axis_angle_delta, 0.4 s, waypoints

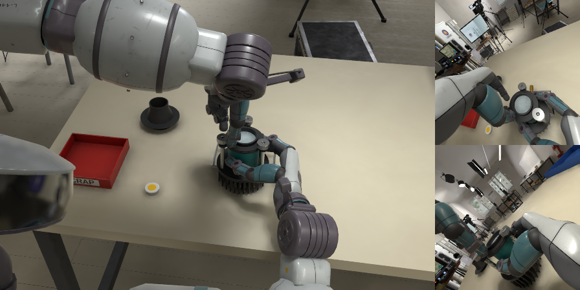R 696 -242 71, 57 80 -20, 82 -58 3, 58, tips 26 19 153, 31 97 154, 7 97 154. L 693 -201 136, -1 0 -100, -91 -42 1, 16, tips 21 -31 154, 23 -81 155, 9 -54 93. Base. Camera -39 -234 746, 75 5 -66, 7 -100 0

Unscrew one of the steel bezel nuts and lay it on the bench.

right position: 0.2 -0.1 -1.0; rotation: 0.21 0.97 0.08 1.5; gripper: 4.3; thumb: -0.1 4.1 -1.1; index: -0.2 -2.8 -0.6; middle: -0.1 -1.5 -0.4
left position: -2.8 0.5 -0.2; rotation: 0.16 -0.92 0.36 0.1; gripper: 1.3; thumb: 0.1 -0.4 0.0; index: 0.0 0.0 0.0; middle: 0.0 0.0 0.0
base: 0.0 0.0 0.0
